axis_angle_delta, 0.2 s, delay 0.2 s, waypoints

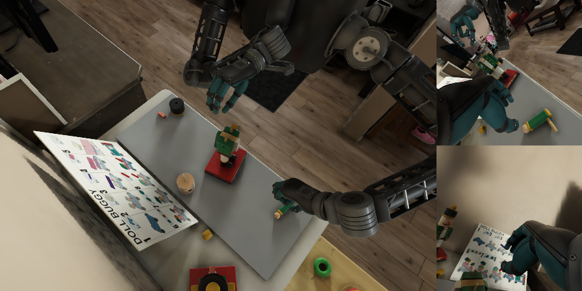R 406 49 278, 65 4 -76, 74 -24 63, 27, tips 15 26 124, 23 67 126, 6 68 125, -10 41 66. L 425 326 108, 14 -9 -99, 14 99 -7, 37, tips 15 -20 125, 24 -72 125, 6 -71 126, -10 -40 66. Base. Camera 716 308 817, -36 -31 -88, -67 74 2

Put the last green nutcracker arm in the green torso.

right position: 5.7 -3.0 -0.1; rotation: -0.48 0.37 0.79 16.7; gripper: 2.7; thumb: 0.0 0.0 0.0; middle: 0.1 0.1 0.0; ring: 0.0 0.0 0.0
left position: 0.6 0.9 -3.7; rotation: 0.92 -0.23 -0.32 1.7; gripper: 3.3; thumb: 0.0 -0.3 0.0; index: -0.1 0.1 0.0; middle: 0.0 0.0 -0.1; ring: 0.0 0.0 -0.1
base: -0.1 0.0 0.0
